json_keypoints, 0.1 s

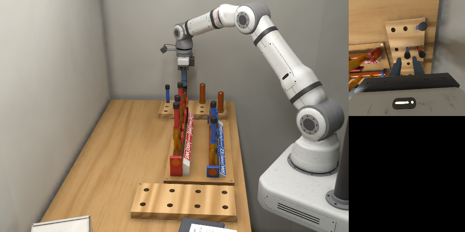R 695 -150 146, 0 0 -100, 54 -84 0, 30. Base. Camera -246 1136 749, 55 -71 -43, -80 -61 -2
{"arm": {"points": [695.2, -150.1, 265.9, 682.0, -128.9, 145.9, 708.8, -170.9, 145.9]}, "base": [0.0, 0.0, 0.000]}

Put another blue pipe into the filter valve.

{"arm": {"points": [695.8, -150.9, 256.8, 683.1, -130.0, 136.7, 709.8, -172.0, 136.9]}, "base": [-0.1, 0.0, 0.000]}
